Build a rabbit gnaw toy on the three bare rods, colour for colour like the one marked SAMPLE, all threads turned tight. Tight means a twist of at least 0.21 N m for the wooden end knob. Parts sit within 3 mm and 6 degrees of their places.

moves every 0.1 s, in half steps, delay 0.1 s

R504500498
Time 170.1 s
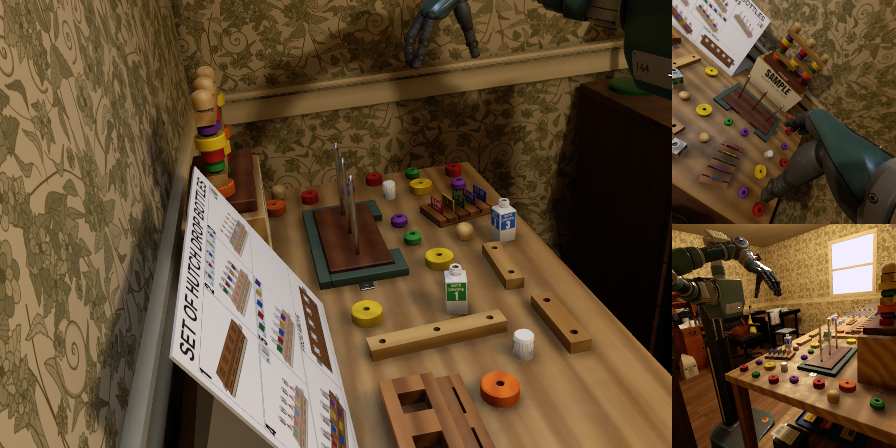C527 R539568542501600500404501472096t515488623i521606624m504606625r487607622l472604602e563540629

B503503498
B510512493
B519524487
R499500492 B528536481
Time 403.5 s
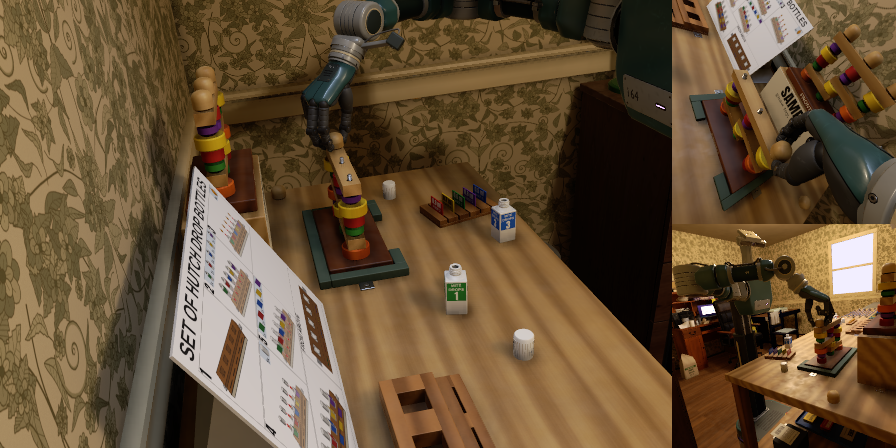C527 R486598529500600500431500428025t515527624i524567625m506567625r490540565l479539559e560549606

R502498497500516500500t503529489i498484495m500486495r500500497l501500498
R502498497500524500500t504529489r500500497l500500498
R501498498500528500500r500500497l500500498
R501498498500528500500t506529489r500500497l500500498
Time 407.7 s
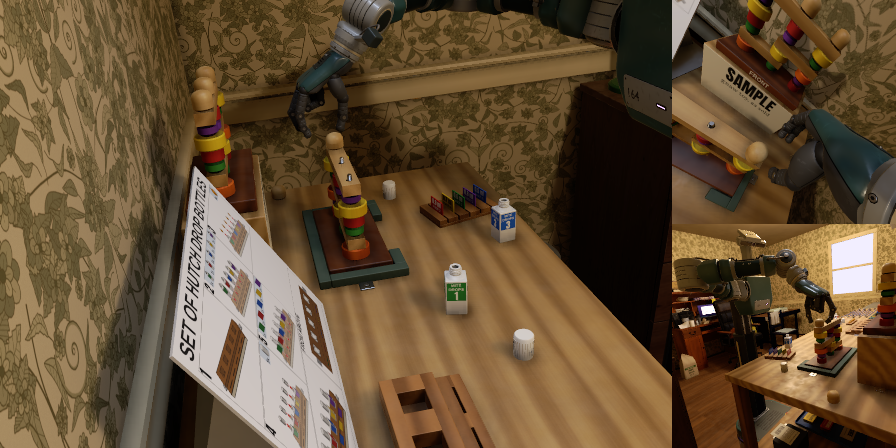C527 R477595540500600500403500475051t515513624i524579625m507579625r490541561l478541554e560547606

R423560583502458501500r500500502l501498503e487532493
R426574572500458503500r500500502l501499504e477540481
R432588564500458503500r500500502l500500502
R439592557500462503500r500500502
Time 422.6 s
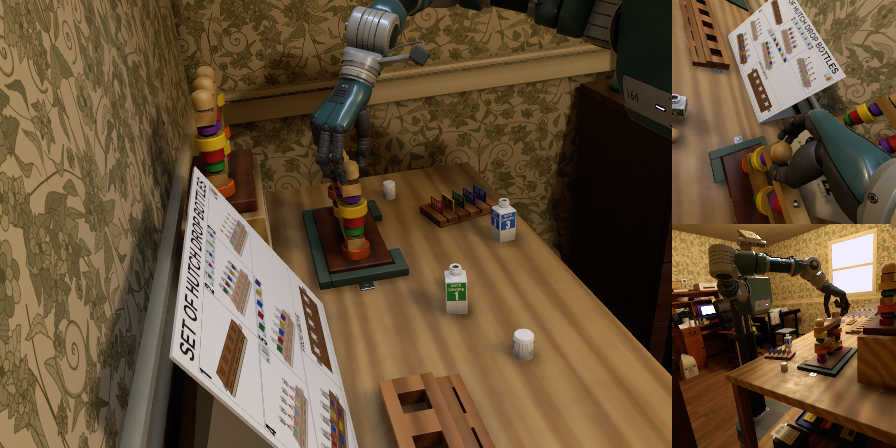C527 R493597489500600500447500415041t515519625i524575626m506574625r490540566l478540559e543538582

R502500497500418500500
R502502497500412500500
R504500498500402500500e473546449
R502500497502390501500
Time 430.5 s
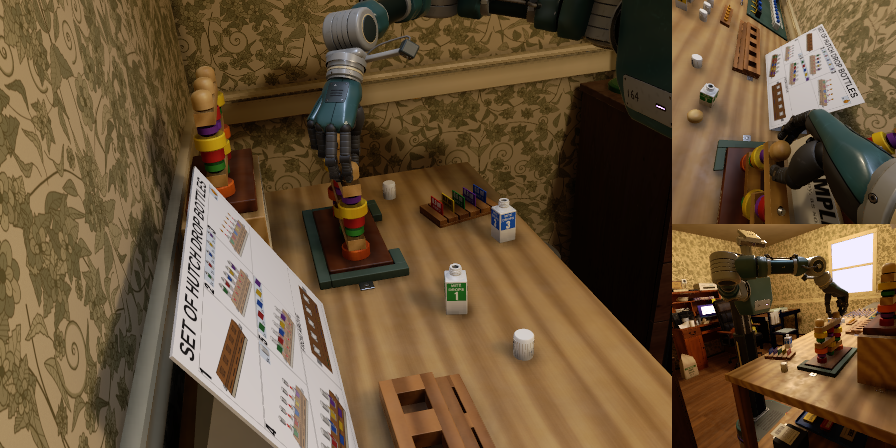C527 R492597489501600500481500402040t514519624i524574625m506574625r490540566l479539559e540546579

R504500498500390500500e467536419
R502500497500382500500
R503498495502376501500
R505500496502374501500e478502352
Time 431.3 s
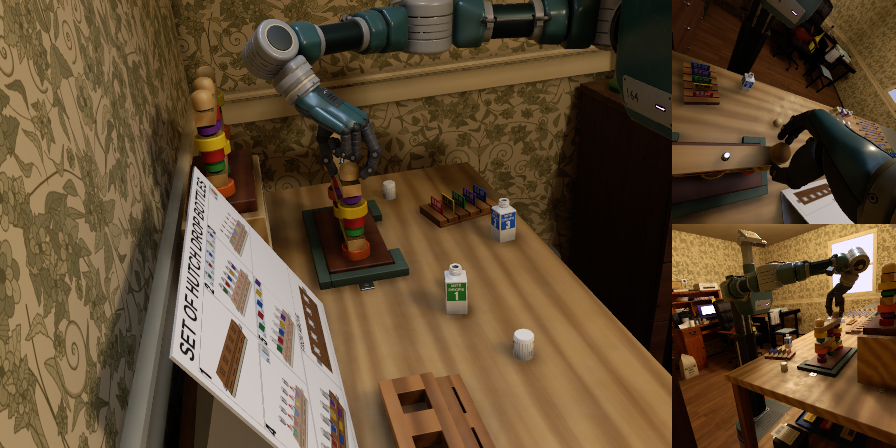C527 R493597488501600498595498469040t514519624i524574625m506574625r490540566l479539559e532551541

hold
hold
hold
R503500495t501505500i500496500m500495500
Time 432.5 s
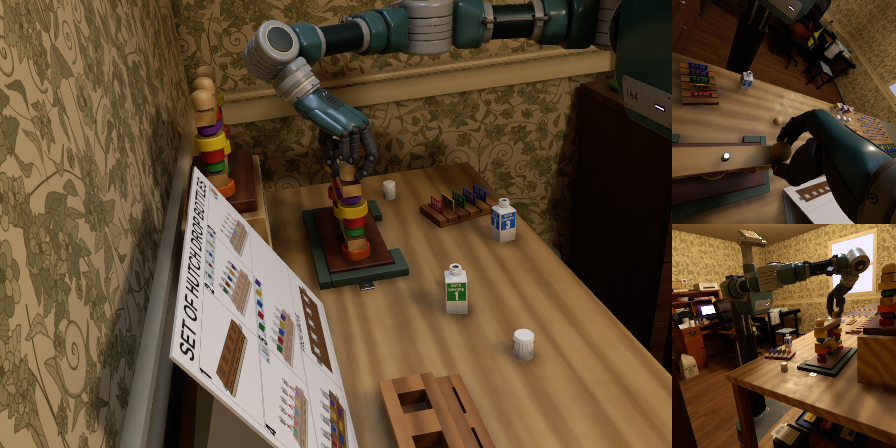C527 R492597489501600500592499460025t515527624i524567624m506566624r490540563l479539557e532552543

R504498498500568500500l500501498
R503498500499592502500i499493499m500493498r500500497l500500498
R504498501499602502500t502518495l500500498
R503498500500602500500r500501497l500501498
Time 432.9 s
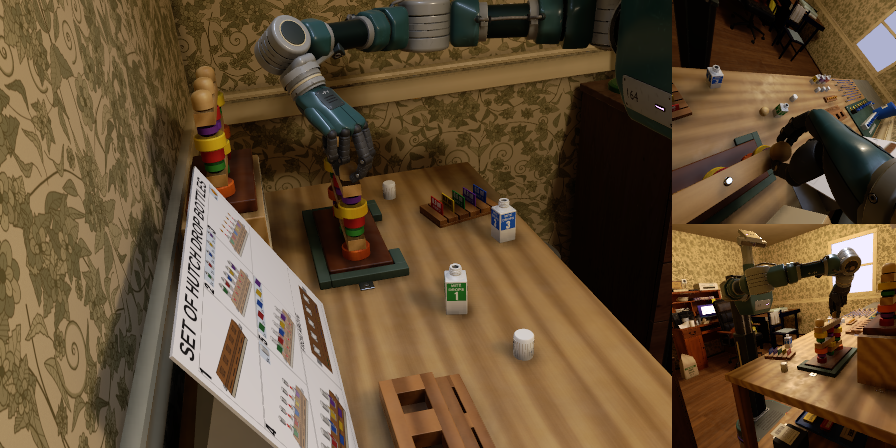C527 R492597489501600501567500426025t515527624i524567624m506566624r491540560l479540554e533554558

R503498500498602499500
R501498498500602500500
R501498498500604500500i499492498r499501499l500501499
R502498497500602500500
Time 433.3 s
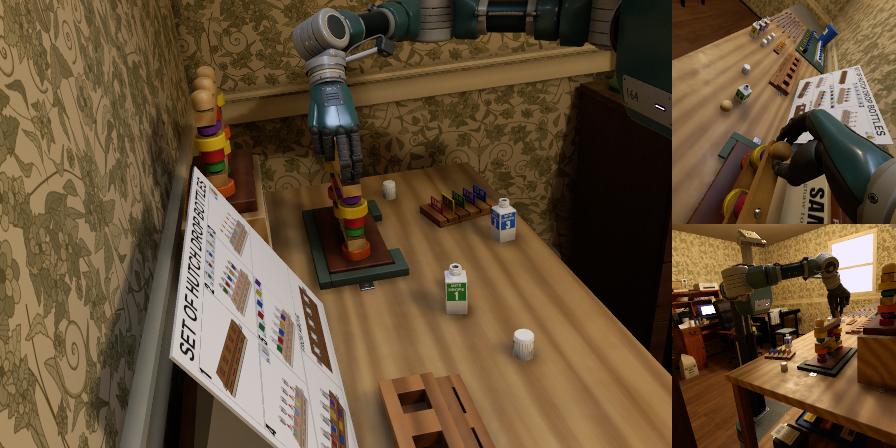C527 R492597489501600501502501400025t515527624i524567625m506566625r491541557l479541552e538553576

R504498498499602502500
R504498498499602502500r500501499
R504496498500602500500
R502496497498602499500
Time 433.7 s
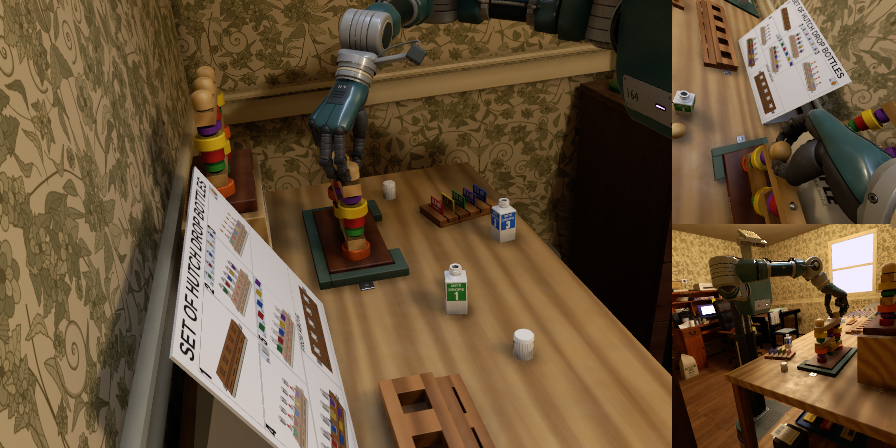C527 R492597489501600500436501423025t515527624i524567625m506566625r490542557l478542551e542545582

R502498497500602500500
R502496497500604500500
R502496497500604500500
R501496498500604500500
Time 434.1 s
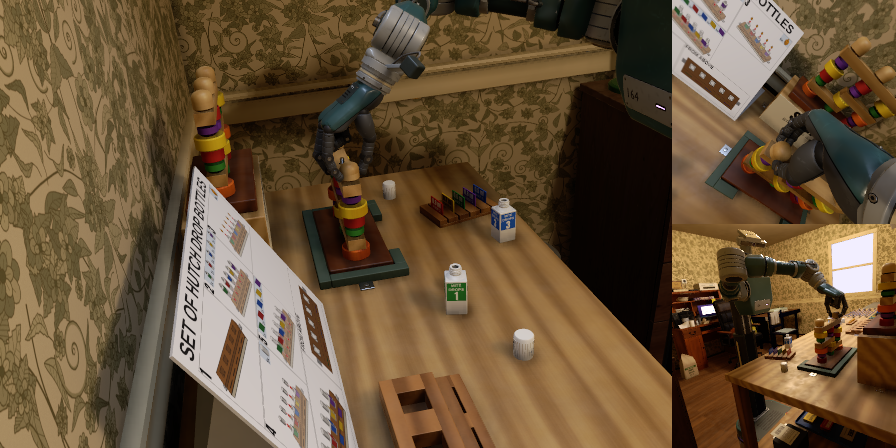C527 R493597489501600498400501493025t514527624i524567625m506566625r490542556l478542551e538539570

R501496498500602500500t504518495
R501496498500602500500
R504496498500602500500
R504498498500604500500
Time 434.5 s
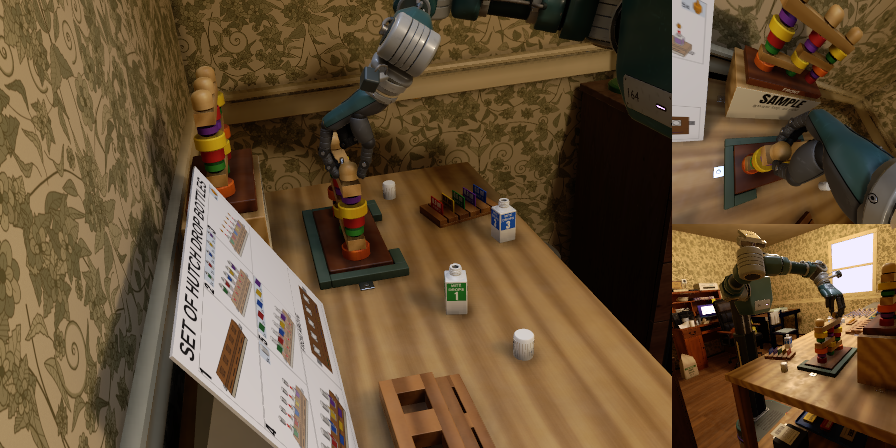C527 R492597489499600497414501552025t514527624i524566625m506566625r490542556l478542551e535539558

R504498498501604498500
R504498498500602497500
R504498498500602497500
R504496498501592498500
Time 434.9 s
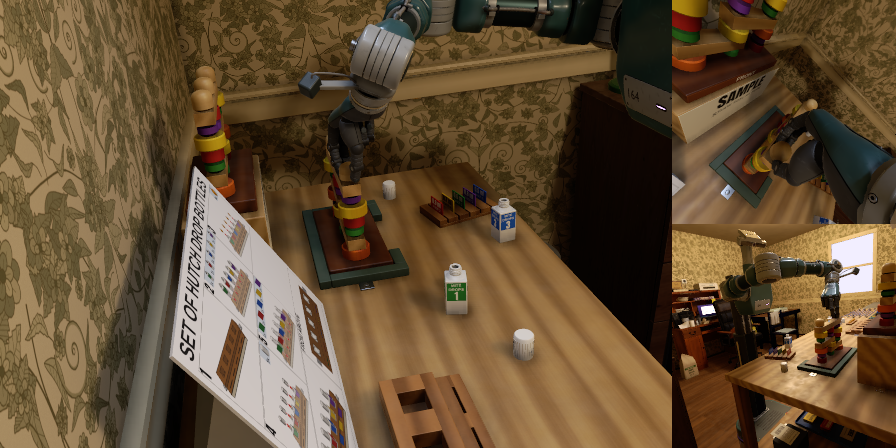C527 R492597489497600498469501595025t514527624i524567625m506566625r490542556l478542551e533543541

R504496498500556500500
hold
Rt504517495i498491497
R503496500
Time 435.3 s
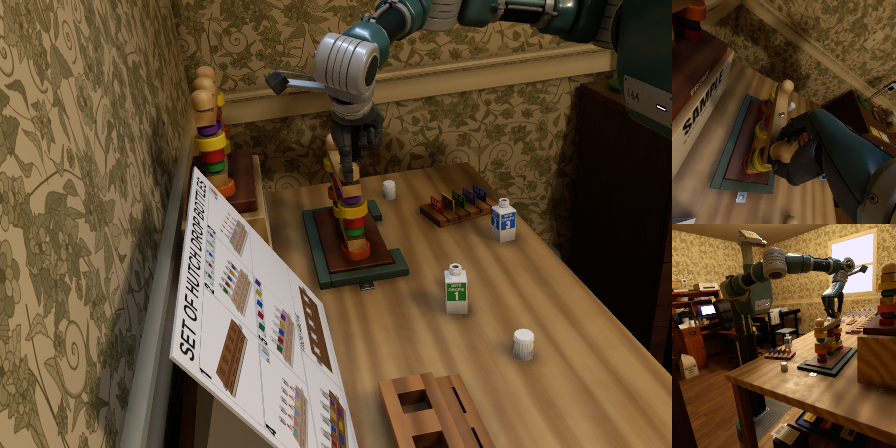C527 R492597489496600500511501599025t515527624i524567625m506566625r490542556l478542551e534538532

Rt503511497i499494498m500495498e504486491
R503496500501496498500t500503500i500499500m500499500
R503496500503492500500t499500500i500501500m500501500
R504496498502486501500t499499500i500502500m500502500e503484495
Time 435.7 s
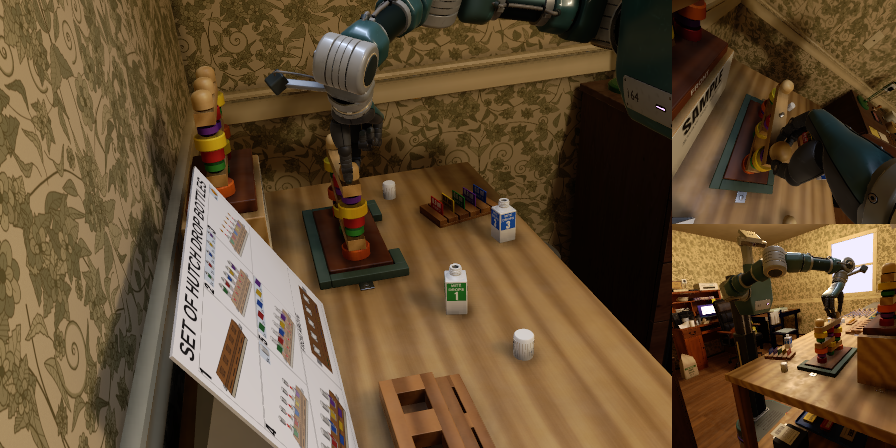C527 R492597489497600500510500600026t515526624i524567625m506566625r490542556l478542551e535536532

R502498497500470500500t500499499i500502500m500502500
R503498500500430500500t500498499i500503500m500503500e504466535
R502500501501396498500t500495500i500505500m500505500r500499502l500499501
R504498501503378500500m500505500r500497503l500500503e508462585
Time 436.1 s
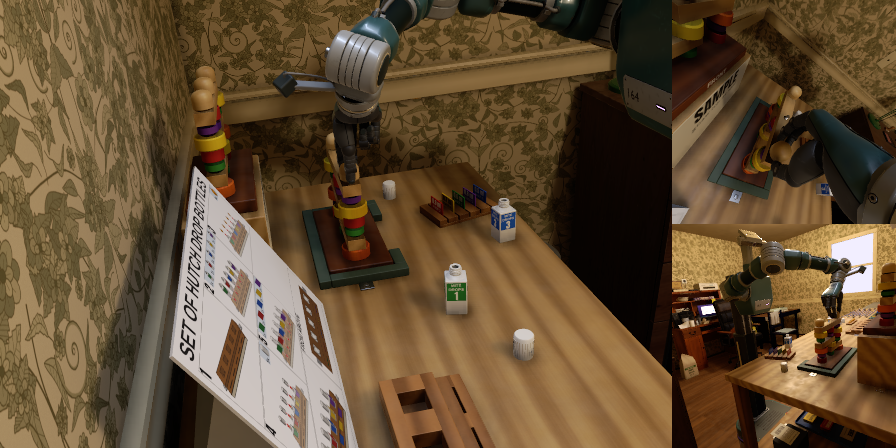C527 R492597488497600500485500599031t515524624i524570625m506569625r490542556l478542551e536532535

R503498500500374500500r500499506l500499503
R503498500500374500500r500499504l501497504
R501500498502374501500r500500503l501498505
R502500497502374501500r500500502
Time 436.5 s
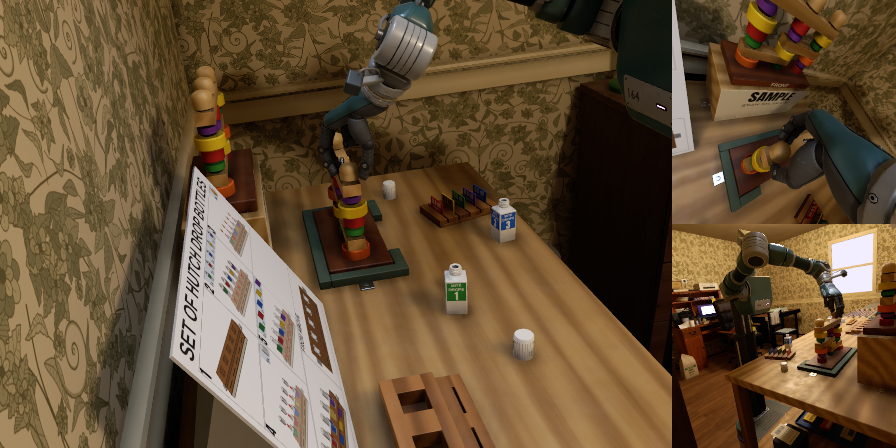C527 R493597489499600498415500552039t515520624i524574625m506574625r490540561l478540555e538526554

R502500497502378501500r500500502e520526606
R501498498502388501500r500500502l500500502
R501498498500398500500r500500502l500500501
R501500498500408500500r500500502
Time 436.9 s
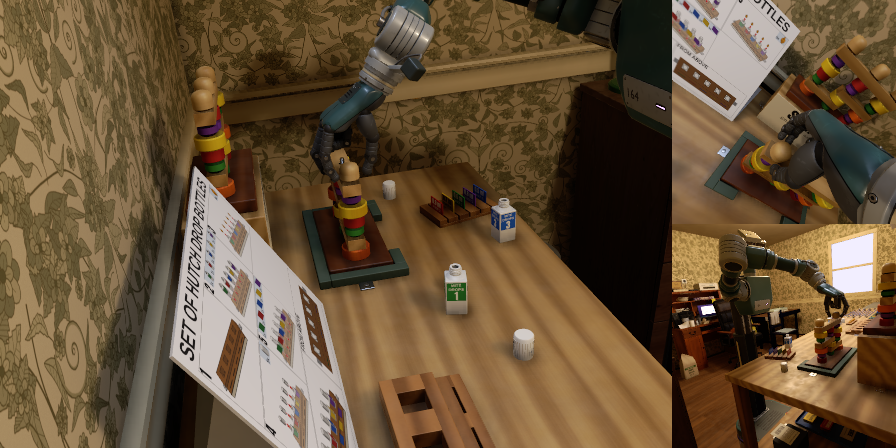C527 R493597489500600500408500462040t515520624i524574625m506574625r490540564l479539559e543532577

R500500500500416500500
R501500498500420500500e500536520
R501500498498420499500e495534507
R501500498500420500500
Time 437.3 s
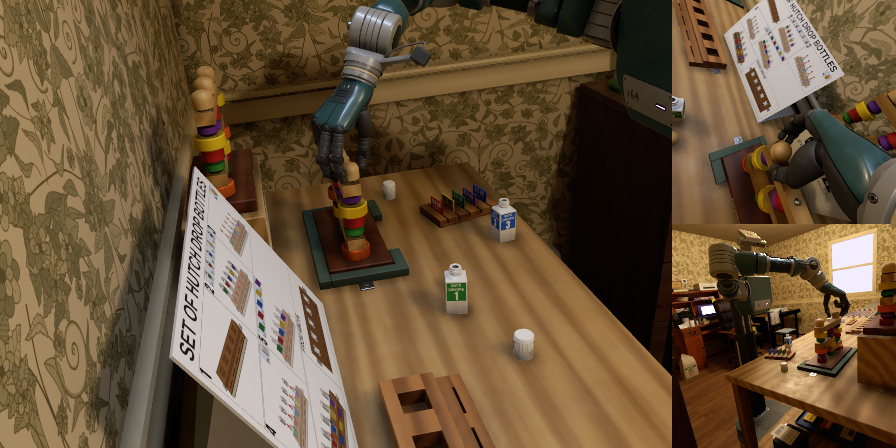C527 R493597489501600500439501420040t515520624i524574625m506574625r490540566l479539559e543537581

R501498498500418500500
R502500497500410500500
R502500497499398502500e470546442
R504500498500388503500
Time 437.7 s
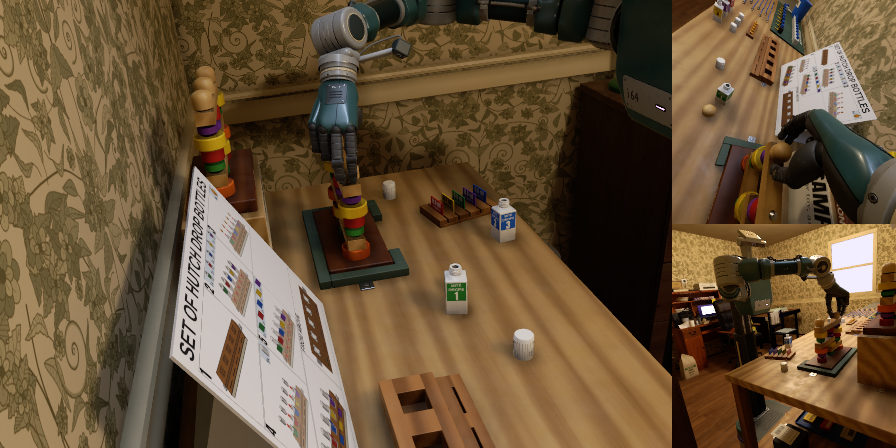C527 R493597489501600500493500400040t515520624i524574625m506574625r490540566l479539559e540547578

R505500496500380503500
R505502496502374501500e472514367
R505502496502372501500
R504498498502388501500
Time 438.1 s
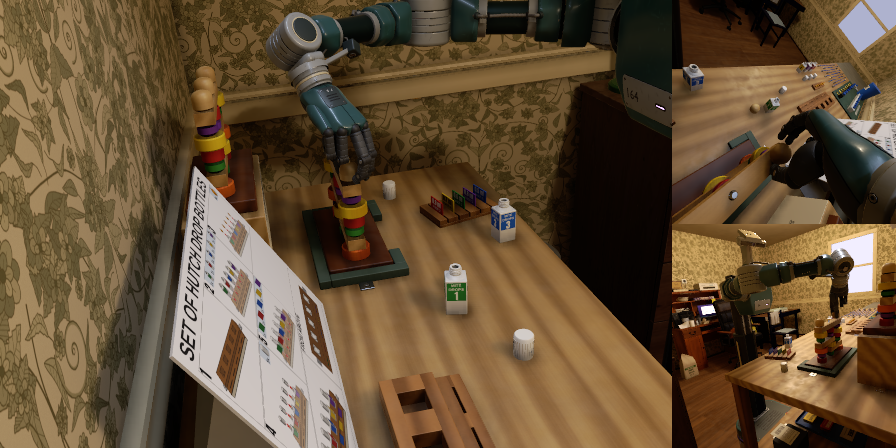C527 R493597488500600499568499427040t515520624i524574625m506574625r490540566l479539559e533552558

R506498499503432500500
hold
R502498504503496502500
hold
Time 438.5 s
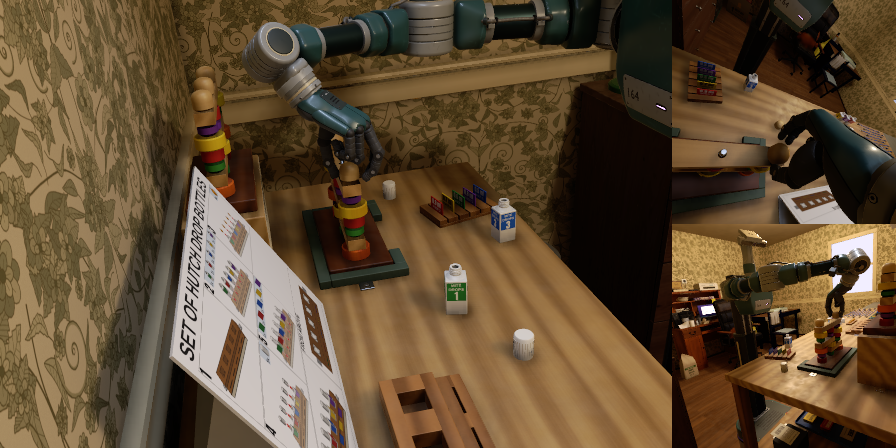C527 R493597488501600498596498471040t515520624i524574625m506574625r490540566l479539559e532552541

hold
R505500496502502501500t500503500i500497500m500497500
R504500498502504501500t500509500i500492500m500491500
R503500500502508501500t500511500i500489500m500489500
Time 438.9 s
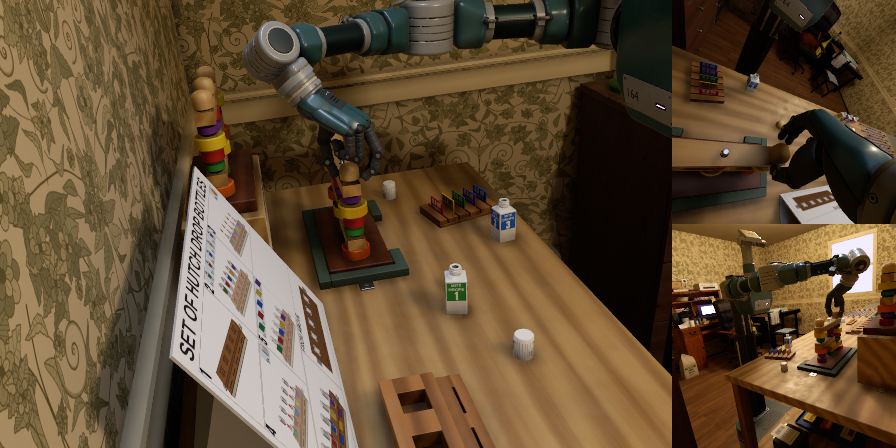C527 R493597488500600499595499470037t515521624i524572625m506573625r490540566l479539559e532552541

R503500500500510500500t500501500i500501500m500501500
R504500498500510500500t501504499i499503500m500503500r500500499l500500499
R506500499500512500500t502512497i499500499m500500498r500500497l501500497
R503498500500516500500t502519495i499494498m500494497
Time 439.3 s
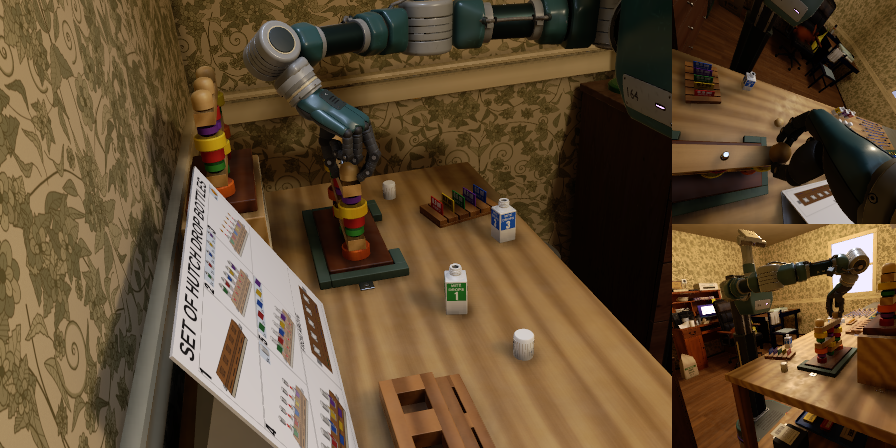C527 R493597488500600499594500465031t514523624i524569625m506569625r490540566l479539559e532552543

R503498500500522500500t502517495r500500497l501501497
R504498498500536500500t502517495i499491498m500492498r500500497l501500497
R506498499500564500500r500500497l500500498
R506498499499588502500r500500497l500500498
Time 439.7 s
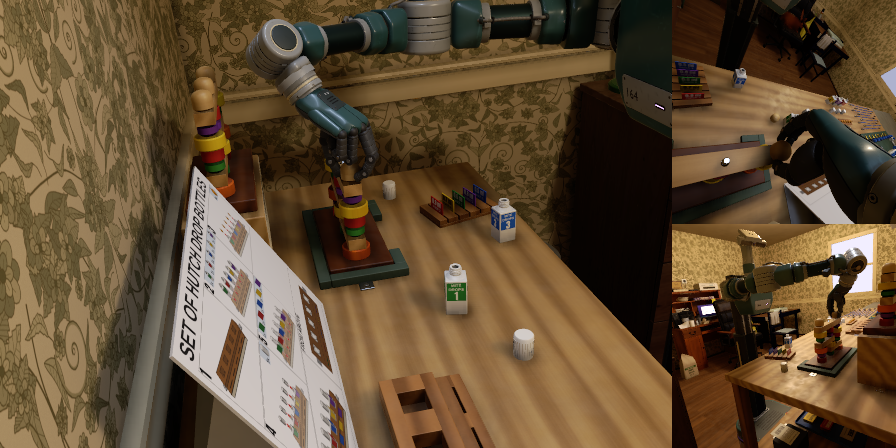C527 R492598489500600500587500450025t514528623i523568624m506567623r490540562l479540555e532553548

R503498500497600500500t503518495r500500497l500500498
R503496500497602500500l500501498
R503496500500602500500
R504496498500602500500t504518495r500501499l500501499
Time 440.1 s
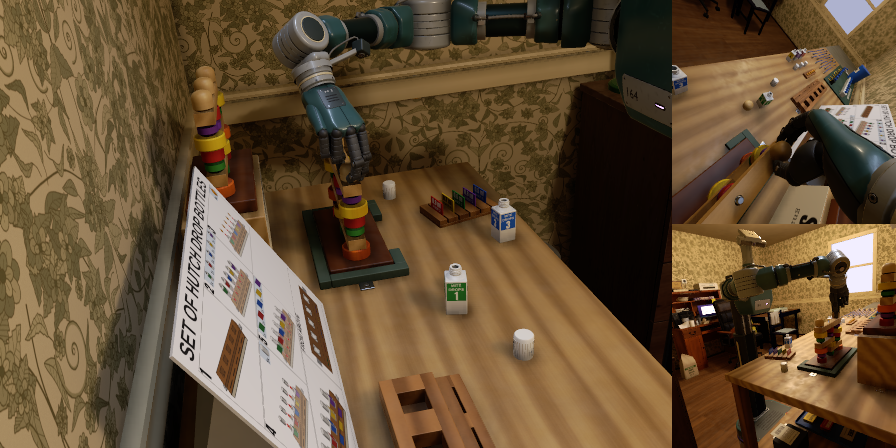C527 R492598489500600500539500408025t513527624i523567624m506566624r491540558l479540553e535555568

R504496498499602502500
R502496497499602502500
R502496497499602502500t504517495r499501499l500501499
R502496497499602502500
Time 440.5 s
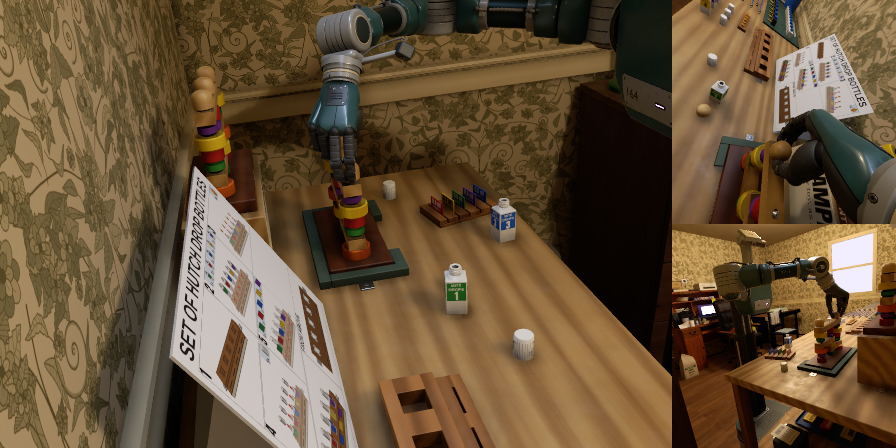C527 R492598489500600501469501405025t514527624i523567625m506566624r491541557l479541552e541550581

R502496497499602502500
R501496496498602499500t504517495r500502499
R500496497498604499500
R500496497499604502500
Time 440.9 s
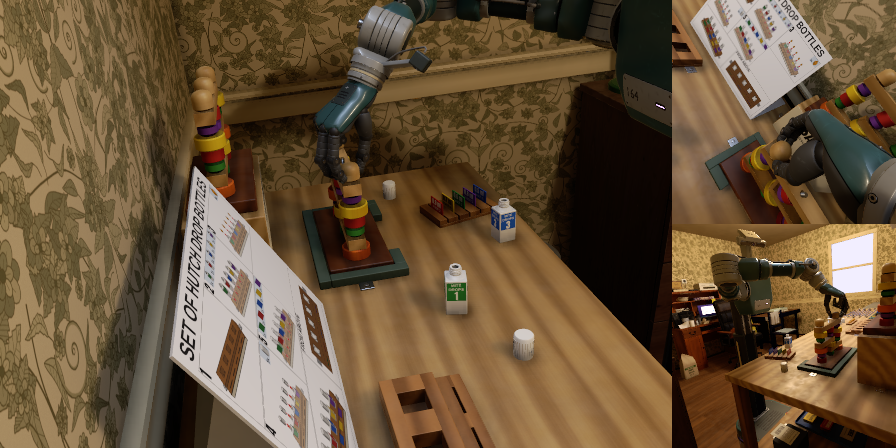C527 R493598489501600500415501448025t514527624i523567625m506566624r490542556l478542551e541543580

R501496496500602503500
R500496497502602501500
R500496497500604500500
R500496497500604500500
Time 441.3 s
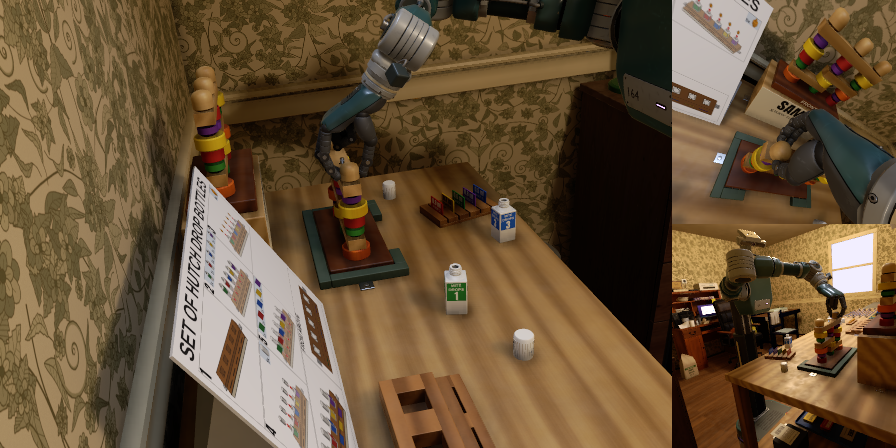C527 R493598489501600499401501516025t514527624i523567625m506566624r490543556l478542551e536541567

R501496498500602500500
R501496498500602500500
R501496498500604500500
R503496500501604498500
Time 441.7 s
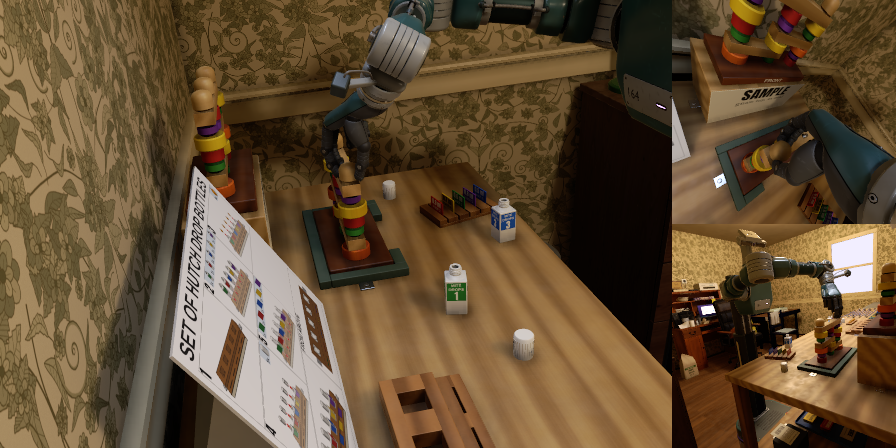C527 R492598489500600497443502582025t515527624i523567625m506566624r490543556l478542551e532545546

R503498500501602498500
R501496498502596501500
R501494498500564503500
hold
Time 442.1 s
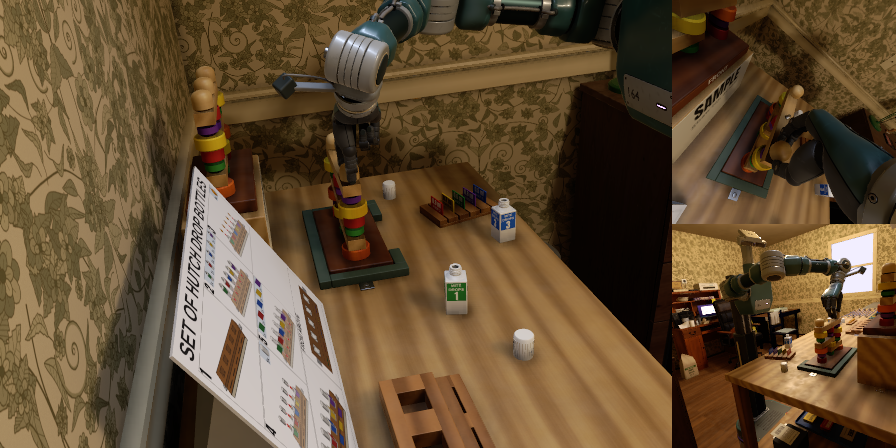C527 R493598489499600499507501600025t515527624i523567625m506566624r490543556l478542551e534539532

hold
hold
R502496501501496498500t502509498i500496499m500497499e506484492
R502496501503492500500t500501500i500499500m500499500e507478487
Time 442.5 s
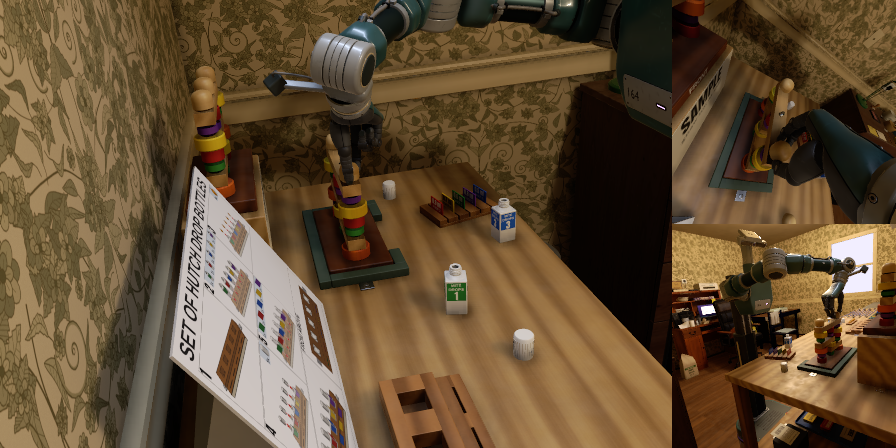C527 R492598489498600499511501599025t515527624i523567625m506566624r490543556l478542551e535537532

R500494500502488501500t500499500i500501500m500501500
R501496498502476501500t500499500i500502500m500502500e505482503
R501498498500440500500t500499500i500503500m500503500
R503498500502400501500t500498500i500503500m500503500e506460556
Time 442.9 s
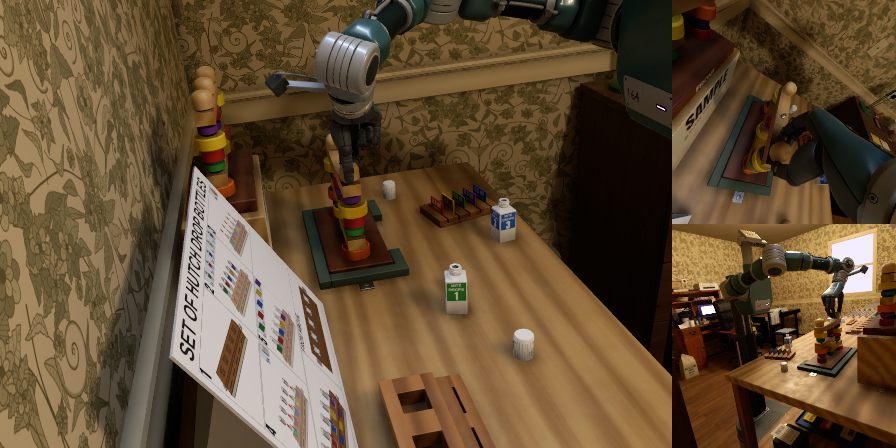C527 R492597489499600500502500600029t515525624i523568625m506568624r490543556l478542551e535534532

R503498502502378501500t500497500i500503500m500504500
R504498501503374500500t500496500i500501500m500503500r500500501l500500501
R503498500501374498500i500501500r500499501l500499501
R501500498500374500500i500501500r500499502l500499501
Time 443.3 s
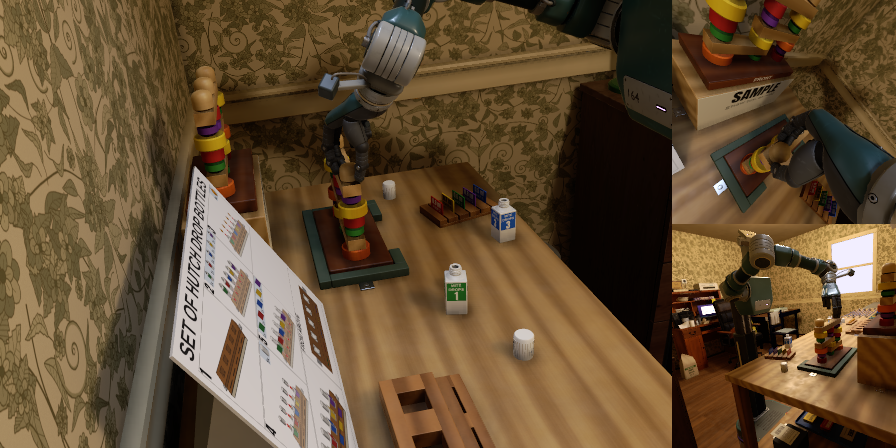C527 R492597489499600500432500573035t515522624i524572625m506572624r490543556l478542551e537527547

R501498498500374500500i500502501m500501501r500498506l501497503e516512615
R504498498502376501500t500499500l501498506
R502498497500386503500m500501501e521526591
R501502498499396502500m500501500r500500502
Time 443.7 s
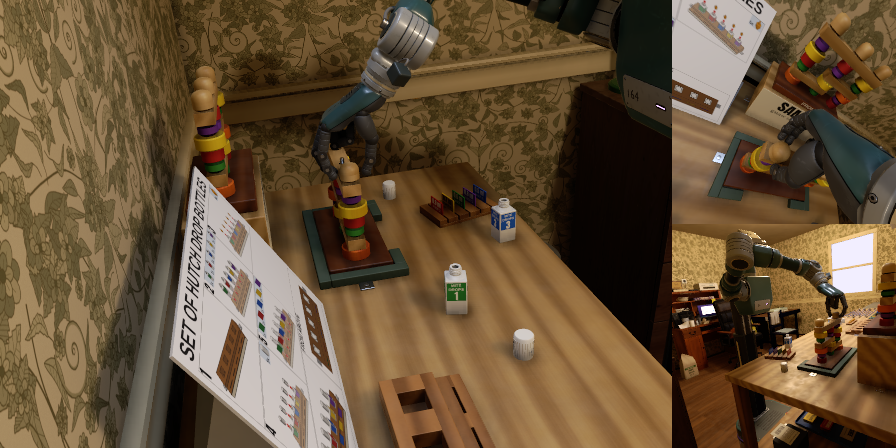C527 R493597489501600500400501493039t515520624i524574626m506573625r490541562l479539555e541529569

R500500500498406499500r500500502l500500502
R500498500498412499500r500500502
R500498497500418500500r500500502
R500500497500420500500l500500501e494538508
